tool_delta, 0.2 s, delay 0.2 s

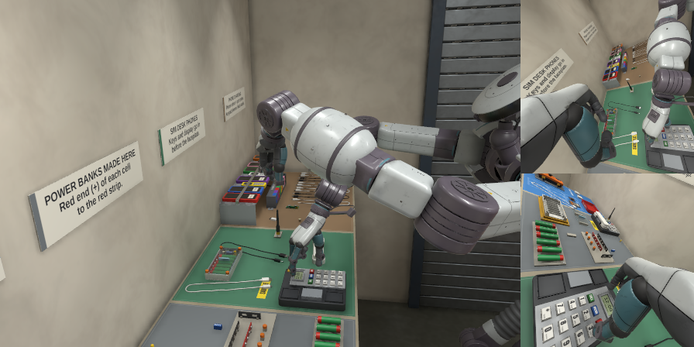R 116 698 1168, -1 100 1, -85 0 -52, 53, tips 23 8 154, 21 109 155, 8 54 93. L 21 390 1101, 0 100 0, 31 0 -95, 10, tips 24 -37 133, 26 -80 136, 9 -55 93. Base. Camera 773, -1 31 95, 100 4 0

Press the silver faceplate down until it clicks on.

R512489502500502443501t499499500i500500500m500500500 L500500500t500500500i500500500m500500500 B500500500
